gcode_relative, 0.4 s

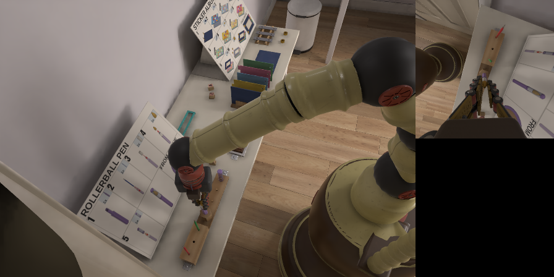R 475 326 140, 1 0 -100, 84 55 1, 11. Camera 180 545 997, 39 -40 -83, -82 -56 -11

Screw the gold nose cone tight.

G91 G1 X-0.4 Y-0.9 Z-0.1 A-0.1 B0.2 C-44.1 S8.3
